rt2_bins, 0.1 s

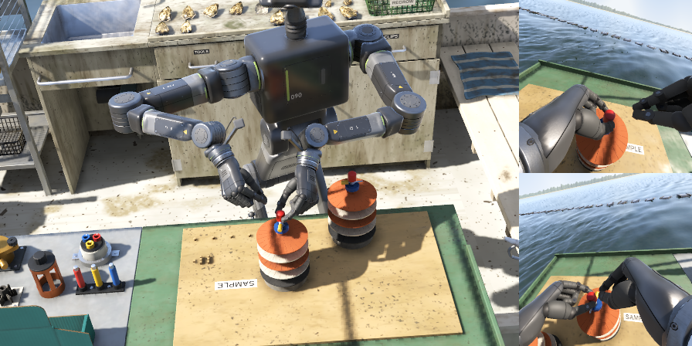R 466 -301 296, 34 62 -71, 87 -48 0, 0, tips 14 38 125, 18 49 125, 6 44 70, -10 41 63, -21 40 56. L 483 -255 244, 8 -74 -67, -100 -10 0, 8, tips 16 -32 125, 16 -65 126, 6 -45 63, -10 -43 56, -22 -42 51. Base. Camera 1807 -693 1538, -74 22 -64, 34 94 -8

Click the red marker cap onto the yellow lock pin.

0 128 128 128 128 128 128 254 128 129 127 128 126 127 128 128 128 128 128 128 128 128 128 128 128 128 128 128 128 255 128 128 128 128 128 128 128 128 128 128 128 128 128 128 128 128 128 128
